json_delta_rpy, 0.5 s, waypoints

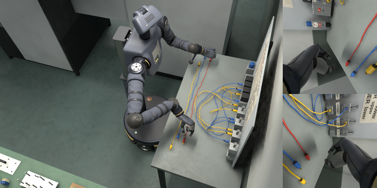R 440 -403 102, 13 -68 -72, 99 16 2, 12, tips 15 28 125, 15 65 126, 7 43 74, -10 40 66, -22 39 60. L 446 293 99, 14 69 -71, -98 20 0, 11, tips 16 -29 124, 15 -66 125, 6 -43 74, -10 -41 65, -21 -39 60. Base. Camera 582 -1163 1689, -27 50 -82, 94 34 -11

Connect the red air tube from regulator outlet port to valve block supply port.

{"right": {"position": {"x": -19.2, "y": 1.4, "z": -63.8}, "rotation": {"roll": -1.4, "pitch": 1.1, "yaw": -10.7}, "grip": 0.11, "thumb": {"thumb_x": 0.0, "thumb_y": -0.1, "thumb_z": 0.1}, "index": {"index_x": 0.0, "index_y": 0.1, "index_z": -0.5}, "middle": {"middle_x": -0.2, "middle_y": -0.2, "middle_z": -0.4}, "ring": {"ring_x": 0.0, "ring_y": 0.1, "ring_z": 0.0}, "little": {"little_x": 0.4, "little_y": -0.1, "little_z": -0.6}}, "left": {"position": {"x": -3.7, "y": 24.0, "z": -60.9}, "rotation": {"roll": 0.2, "pitch": -0.3, "yaw": 9.6}, "grip": 0.12, "thumb": {"thumb_x": 0.2, "thumb_y": 0.8, "thumb_z": 0.0}, "index": {"index_x": -0.2, "index_y": 0.0, "index_z": 0.1}, "middle": {"middle_x": 0.0, "middle_y": -0.1, "middle_z": -0.4}, "ring": {"ring_x": 0.0, "ring_y": 0.0, "ring_z": -0.1}, "little": {"little_x": 0.0, "little_y": 0.0, "little_z": -0.3}}, "base": {"forward": 0.1, "left": 0.0, "turn_left": 0.0}}
